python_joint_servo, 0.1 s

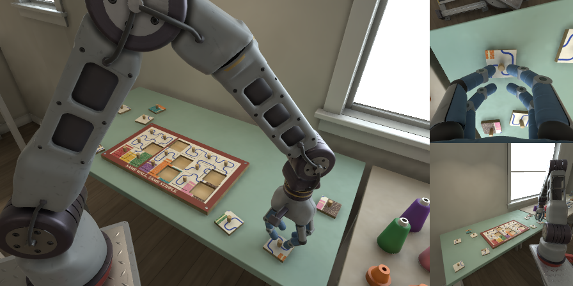R joints 105 27 114 0 39 -129, 177 -478 37, 0 1 -100, 91 41 0, 17, tips 18 -17 147, 18 16 147, -18 17 147, -18 -17 147. Torso joints 334. Base. Camera -123 -160 604, 74 -32 -59, -39 -92 1
arm.servo_j([1.835, 0.472, 1.986, 0.000, 0.689, -2.257])
arm.gripper.move(0.017)
arm.move_thumb(0.018, -0.017, 0.147)
arm.move_index(0.018, 0.016, 0.147)
arm.move_middle(-0.018, 0.017, 0.147)
arm.move_ring(-0.018, -0.017, 0.147)
torso.move(0.334)
base.move(0.000, 0.000, 0.000)

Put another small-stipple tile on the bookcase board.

arm.servo_j([1.836, 0.484, 1.990, 0.000, 0.672, -2.257])
arm.gripper.move(0.008)
arm.move_thumb(0.018, -0.012, 0.147)
arm.move_index(0.018, 0.011, 0.147)
arm.move_middle(-0.018, 0.012, 0.147)
arm.move_ring(-0.018, -0.012, 0.147)
